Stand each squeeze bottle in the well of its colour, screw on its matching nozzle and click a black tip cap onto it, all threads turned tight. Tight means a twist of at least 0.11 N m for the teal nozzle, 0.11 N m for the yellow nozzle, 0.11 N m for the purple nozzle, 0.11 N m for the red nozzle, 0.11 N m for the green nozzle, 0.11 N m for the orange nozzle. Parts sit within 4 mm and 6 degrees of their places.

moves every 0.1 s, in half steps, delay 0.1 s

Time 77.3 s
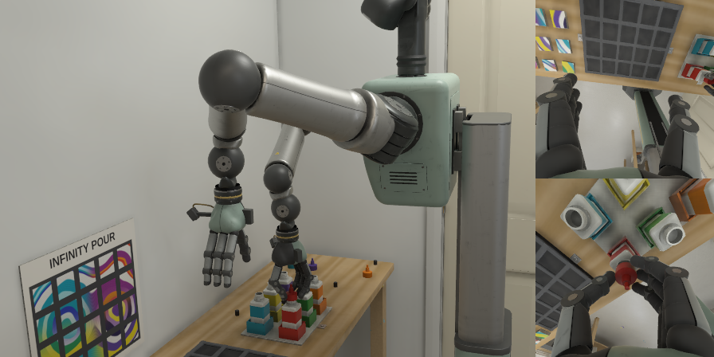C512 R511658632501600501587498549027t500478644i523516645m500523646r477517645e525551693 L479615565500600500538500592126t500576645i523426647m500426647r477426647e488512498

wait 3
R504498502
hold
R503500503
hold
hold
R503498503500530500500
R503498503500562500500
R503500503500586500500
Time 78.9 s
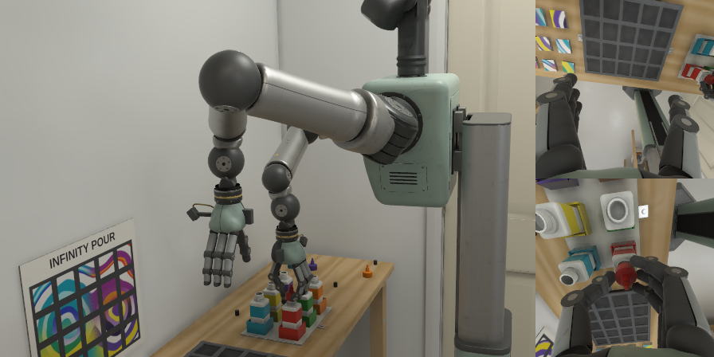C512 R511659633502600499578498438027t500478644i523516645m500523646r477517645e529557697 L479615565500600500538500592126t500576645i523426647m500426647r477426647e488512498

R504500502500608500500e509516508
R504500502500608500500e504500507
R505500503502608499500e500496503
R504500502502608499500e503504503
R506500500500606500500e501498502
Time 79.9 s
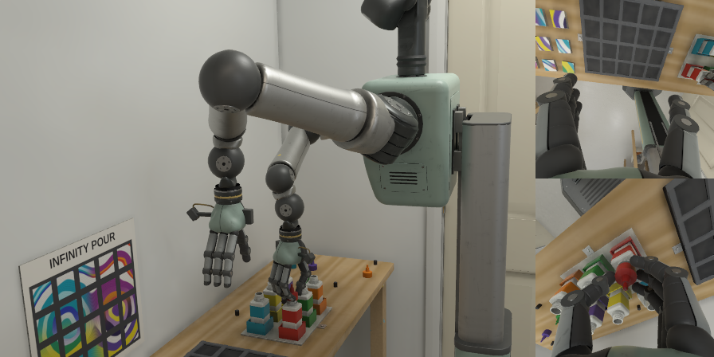C512 R512659633499600499410498457027t500478644i523516645m500523646r477517645e530559698 L479615564500600500538500592126t500576645i523426647m500426647r477426647e488512498

R504500499502590499500
R503498500500570500500
R504498502500540500500
R503498500
R503500500500502500500
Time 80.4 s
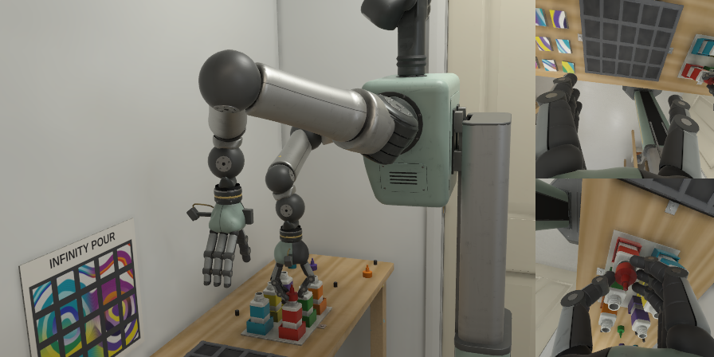C512 R512659633499600500400499507027t500478644i523516645m500523646r477517645e531562698 L479615565500600500538500592126t500576645i523426647m500426647r477426647e488512498

hold
Rt500504499m500493498
R503498500500502500500t500501500m500498500
R503498500500498500500t500499500m500501500
R501498502500468500500i500501500r500501500
R503500503500432500500t500499500i500502500m500501500r500502500e494482500
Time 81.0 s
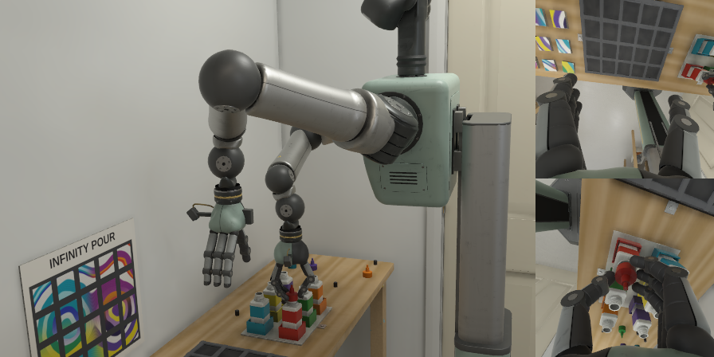C512 R512659632499600500400499504029t500477645i523516645m500525646r477517645e531562698 L479615565500600500538500592126t500576645i523426647m500426647r477426647e488512498

R503498503498406501500t500499500
R503498503498392501500t500497500i500504500m500503500r500504500
R500498503500384500500t500495500i500506500m500504500r500506500e489470496
R500498503500384500500t500496500
R498498501500382500500t500497500i500505501r500504501
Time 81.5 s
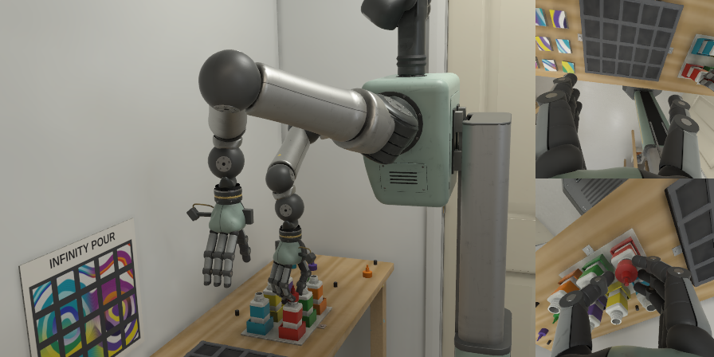C512 R512659633500600499438499421036t500474645i523521645m500528646r477522645e528555697 L479615565500600500538500592126t500576645i523426647m500426647r477426647e488513498

R500498500498384501500i500504501r500503501e488466489
R501498502498382501500t500499500m500499500
R501498502500382500500t500499500i500503500r500502500
R503500500500384500500t500499500i500502500r500502500
R500498500498384501500e487470479
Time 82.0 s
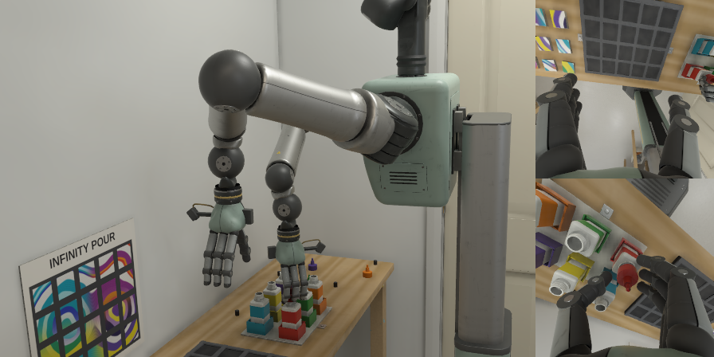C512 R512659633501600500542499409038t500472645i523526646m500528646r477526646e525547693 L479615565500600500538500592126t500576645i523426647m500426647r477426647e488512498

R502498499498384501500
R502498499500382503500
R503498500498380501500e488468474
R503498500498382501500
R503498497498386501500
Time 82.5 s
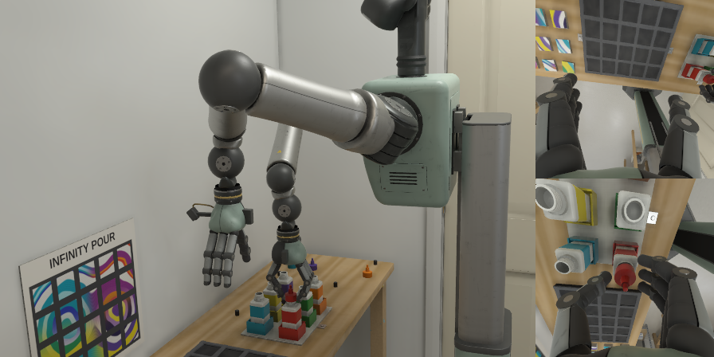C512 R511659633501600500600499497039t500471645i523527646m500528646r477527646e522538687 L479615565500600500538500592126t500576645i523426647m500426647r477426647e488513498

R504498499498384501500e495488488
R504498499498384501500e500502500
R504498502498382501500e500500500
R506498500500384500500e499498498
R503498500498382501500e500498500
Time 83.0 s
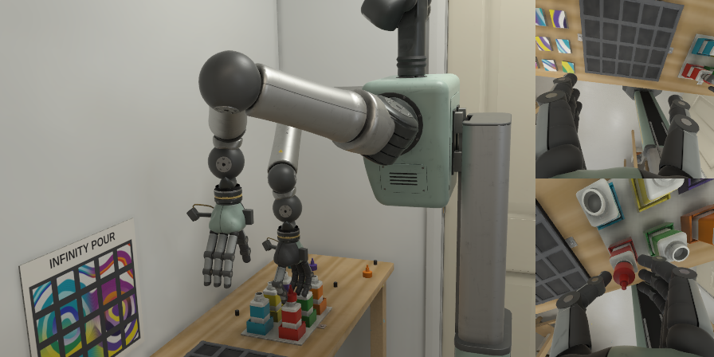C512 R511658632500600500548500587039t500471645i523527646m500528646r477527646e521536685 L479614565500600500538500592126t500576645i523426647m500426647r477426647e488512498

R506502500498384501500
R506498500498380501500e500498500
R504496502498382501500
R505500503500386500500
R503498503500400500500
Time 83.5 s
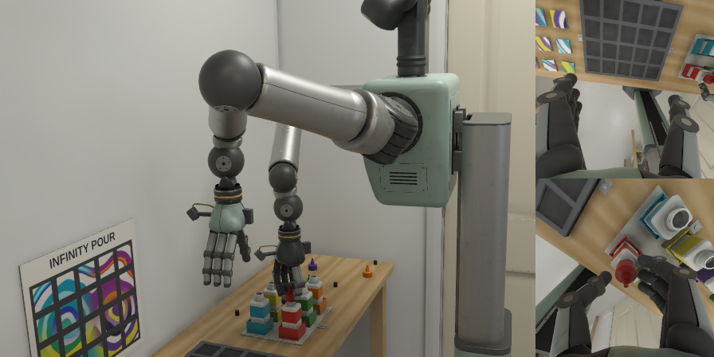C512 R512658632500600500444500583039t500471645i523527646m500528646r477527646e520533683 L479615565500600500538500592126t500576645i523426647m500426647r477426647e488512498

R503498500498424501500
R504498502498458501500
R503498503500486500500
hold
R503500500
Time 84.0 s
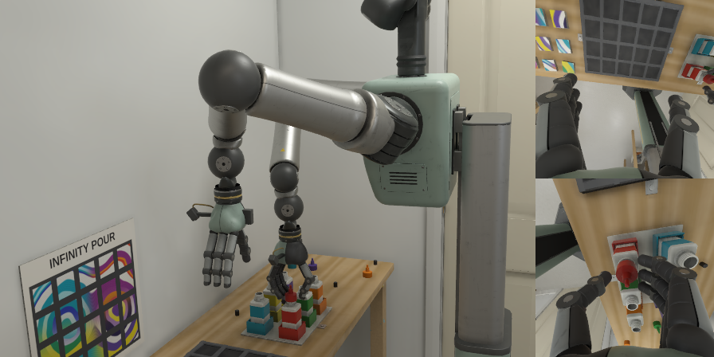C512 R512658632500600500413500549039t500471645i523527646m500528646r477527646e520530681 L479615564500600500538500592126t500576645i523426647m500426647r477426647e488512498

R503500500t500501500i500499500m500499500r500499500
R500500500t500505500i500496500m500495500r500496500
R497500500t500508500i500492500m500492500r500492500
R499500498i500494500r500494500
Rt500503499i500499500m500499500r500499500
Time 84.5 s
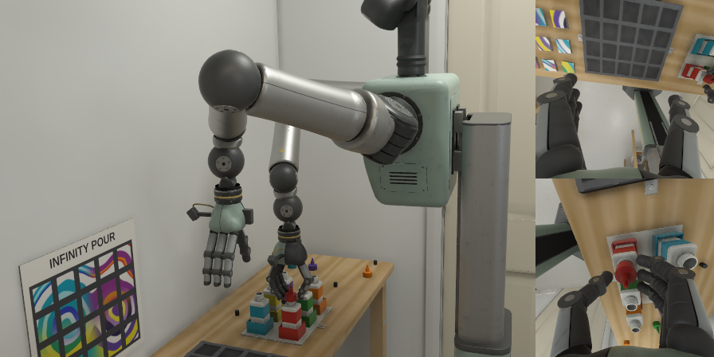C512 R511659632500600500413500549030t500476645i523522646m500523647r477522646e520531680 L479615565500600500538500592126t500576645i523426647m500426647r477426647e488512498

R503498500t500505498i500499500m500498499r500499500
R503498500500506500500t500507497m500496498
R501498502500532500500t500506498i500498499
R503498500500564500500t500506498i500497499m500493498r500497499e508530530
R503500500500590500500t500505499e512548538
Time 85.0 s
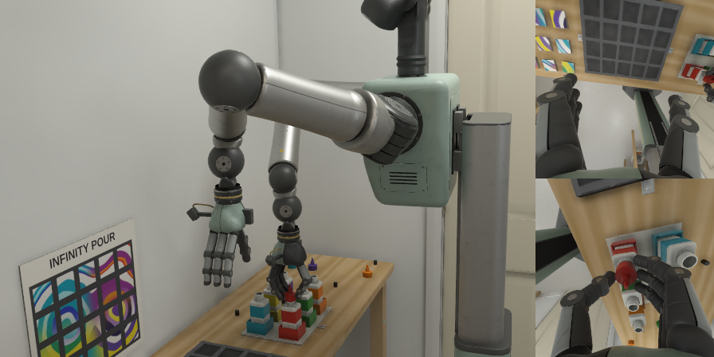C512 R511658632500600500422500563028t500479644i523520646m500524646r477521646e520533683 L479615564500600500538500592126t500576645i523426647m500426647r477426647e488512498

R501500502500604500500
R500500500501612502500
R500498500503616500500t500505499m500492499
R500498500502616499500
R500498500500614500500
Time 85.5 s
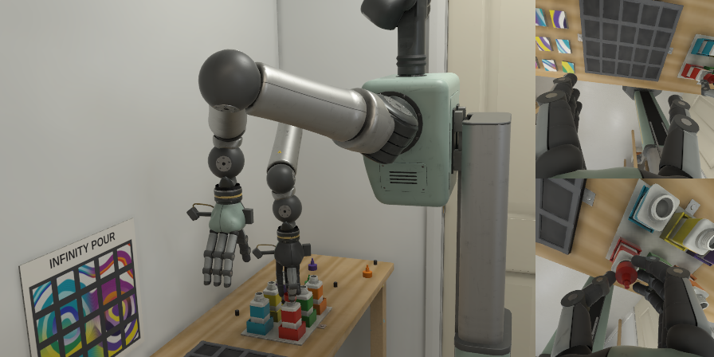C512 R511659632500600500512500599027t500479644i523518645m500524647r477518645e523544690 L479615565500600500538500592126t500576645i523426647m500426647r477426647e488512498

R501500502500612500500
R503500503500616500500
R501500504502614499500
R501500502502616499500e507520508
R501498502501614502500e504510505
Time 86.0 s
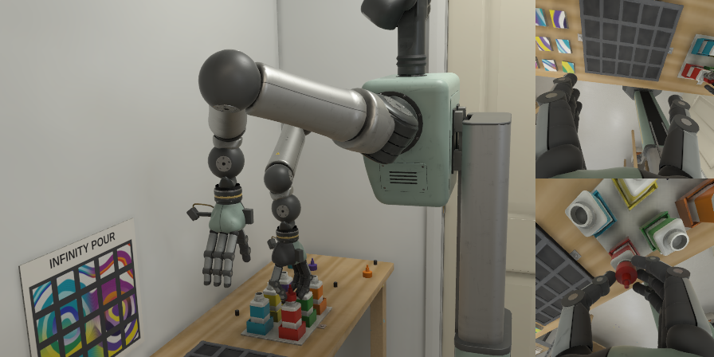C512 R511659632501600500593500537027t500479644i523518645m500524647r477518645e526552694 L479615565500600500538500592126t500576645i523426647m500426647r477426647e488512498

R503498503501616502500
R503500503500614500500t500506498i500499500m500491497r500499500
R503500503502614499500
R503498503502614499500e504514502
R504498502500614500500e501500502
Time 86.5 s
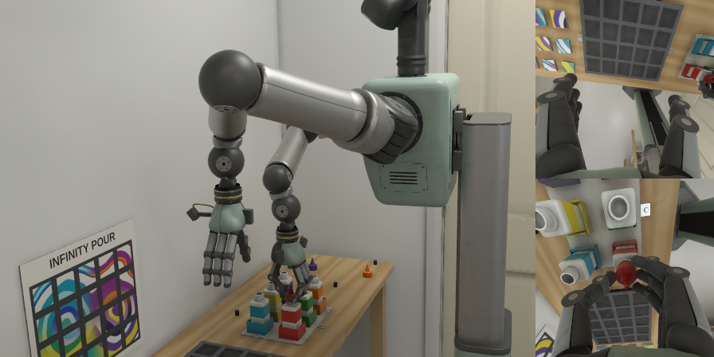C512 R511659632500600500577500436027t500479644i523517645m500524647r477518645e528558696 L479615565500600500538500592126t500576645i523426647m500426647r477426647e488512498

R504500502500614500500e497488500
R504500502500612500500
R506498500502614499500e500500500
R506498500502614499500e499500498
R503498500501614502500e499498498
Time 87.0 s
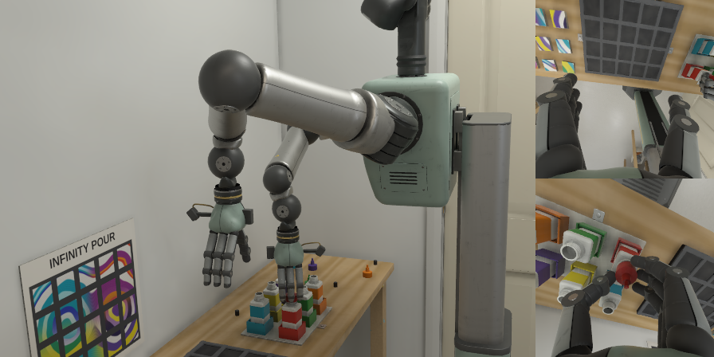C512 R511659633500600500481500402027t500479644i523517645m500524647r477518645e528557696 L479614565500600500538500592126t500576645i523426647m500426647r477426647e488512498

R506500500500616500500e499498498
R504498499500614500500
R504498499502612499500
R503500500500598500500e502506499
R503500500500576500500e495486497
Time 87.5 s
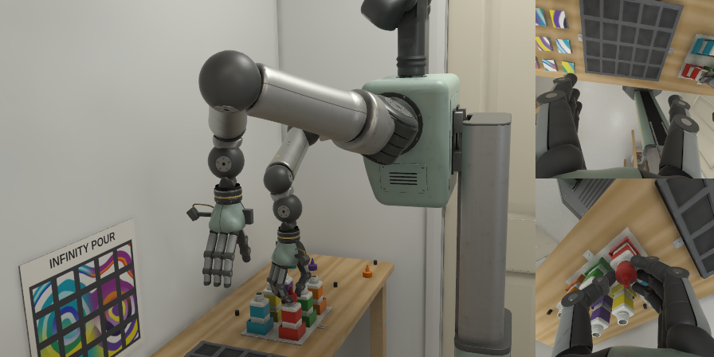C512 R512659632500600500405500467027t500479644i523517645m500524647r477518645e529559697 L479615565500600500538500592126t500576645i523426647m500426647r477426647e488512498

R503498500500542500500
R503498500500514500500
hold
hold
R504498502500500500500t500504499m500493498
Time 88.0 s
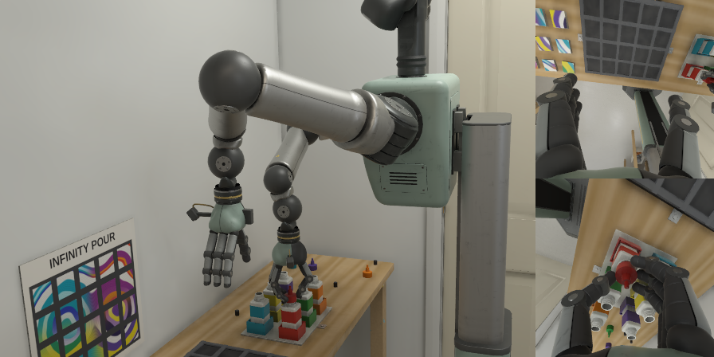C512 R511659632500600500400500494027t500479644i523517645m500524647r477518645e528558696 L479615565500600500538500592126t500576645i523426647m500426647r477426647e488513498

R504498502500496500500t500501500m500498500
R503498500500468500500t500499500m500501500
R501498502500436500500i500501500r500501500
R501498502498408501500t500499500i500502500m500501500r500502500e491474492
R503500503498394501500t500499500
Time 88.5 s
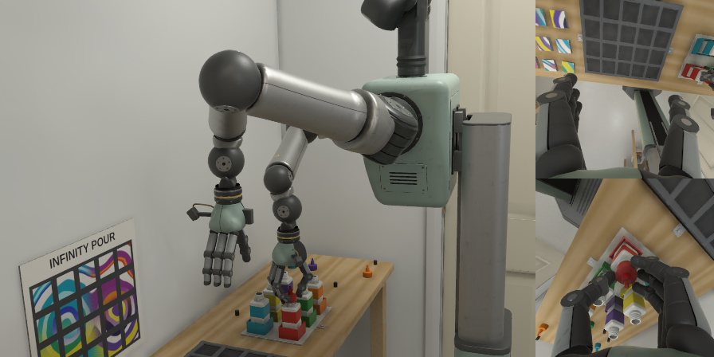C512 R511659632500600500412500452030t500478644i523518645m500526647r477518645e527555695 L479615565500600500538500592126t500576645i523426647m500426647r477426647e488512498

R503498503498388501500t500497500i500504500m500503500r500504500
R503498503500384500500t500494500i500507501m500504500r500506501e488470486
R503498503500384500500i500507501r500507501
R501498502498386501500i500506501m500501500e490470485
R500500500498384501500m500499500r500504501
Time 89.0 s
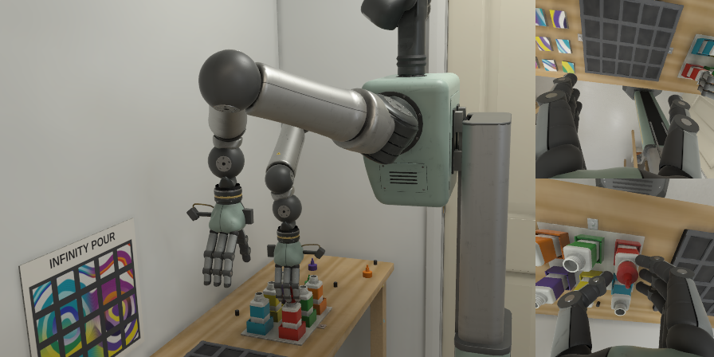C512 R511659633500600500499500400039t500472645i523525646m500529647r477525646e525547692 L479615565500600500538500592126t500576645i523426647m500426647r477426647e488512498

R498498501498386501500e490468482
R501498502500386500500
R501498502500384500500
R503500500500384500500e494486490
R502498499498384501500
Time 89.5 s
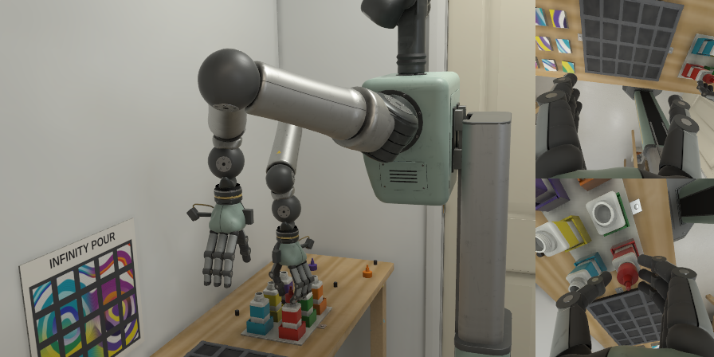C512 R511659633500600501588500453039t500471645i523527646m500528647r477527647e522540688 L479615564500600500538500592126t500576645i523426647m500426647r477426647e488512498

R502498499498388501500e499498498
R502498499498386501500e500502500
R503500500500384500500e501506502 Le500504500
R503498500500384500500
R504498499500384500500e499500498
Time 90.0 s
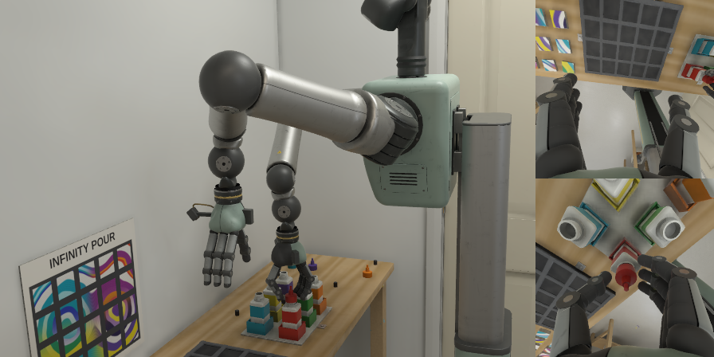C512 R511659632500600500584500555039t500471645i523527646m500528647r477527647e522539687 L479614565500600500538500592126t500576645i523426647m500426647r477426647e488513497

R504498499498386501500
R504498499498386501500e501500504
R504498502498384501500e500500500
R504500502500384500500e501506502 Le498500501
R504500502500386500500e499498498
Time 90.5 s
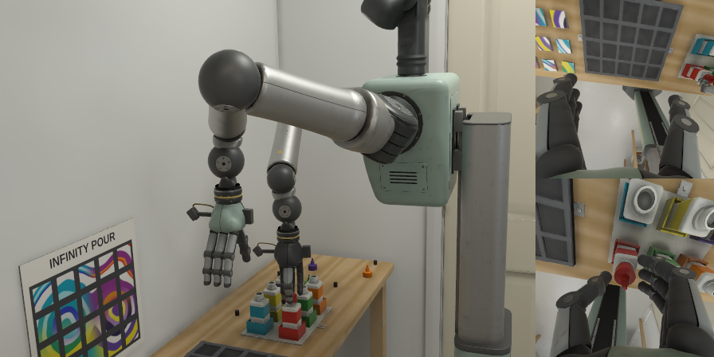C512 R511659632500600500491500600039t500471645i523527646m500528647r477527647e522539687 L479615565500600500538500592126t500576645i523426647m500426647r477426647e488512498

R504498502498386501500e501506504
R504498502498390501500
R505500503500404500500
R504498502500424500500
R503498500500458500500
